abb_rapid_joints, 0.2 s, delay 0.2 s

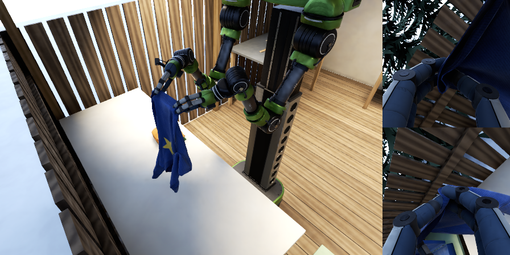R joints -10 20 126 31 -52 136, 665 -58 627, 86 24 -46, -25 -59 -77, 0, tips 0 -3 145, 12 3 146, -12 6 148. L joints -6 24 126 26 -102 24, 664 89 625, 96 -26 -8, -20 -47 -86, 0, tips 0 3 146, 12 -5 147, -12 -6 147. Torso joints 827. Base. Camera 1019 673 1134, -43 -62 -66, -79 61 -5
T_ROB_R: MoveAbsJ [-10.1,20.2,125.7,31.3,-51.5,136.2], vmax, fine, tool0;
T_ROB_R: g_MoveTo 0.0;
T_ROB_R: Set_thumb [0.0,-3.1,145.3];
T_ROB_R: Set_index [11.5,2.5,145.6];
T_ROB_R: Set_middle [-11.5,5.7,147.9];
T_ROB_L: MoveAbsJ [-6.0,24.3,126.0,26.2,-102.1,23.7], vmax, fine, tool0;
T_ROB_L: g_MoveTo 0.0;
T_ROB_L: Set_thumb [0.0,3.4,145.7];
T_ROB_L: Set_index [11.5,-5.3,147.0];
T_ROB_L: Set_middle [-11.5,-6.1,147.2];
Set_torso [827.3];
Set_base [0.0,0.0,0.0];

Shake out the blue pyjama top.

T_ROB_R: MoveAbsJ [-10.6,15.2,128.7,31.6,-49.5,135.3], vmax, fine, tool0;
T_ROB_R: Set_thumb [0.0,21.1,129.9];
T_ROB_R: Set_index [11.5,-14.6,136.7];
T_ROB_R: Set_middle [-11.5,-16.3,136.2];
T_ROB_L: MoveAbsJ [-6.3,19.3,129.3,25.7,-100.3,22.9], vmax, fine, tool0;
T_ROB_L: Set_thumb [0.0,-22.3,129.3];
T_ROB_L: Set_index [11.5,15.3,136.0];
T_ROB_L: Set_middle [-11.5,15.2,136.1];
Set_base [0.7,0.0,0.0];
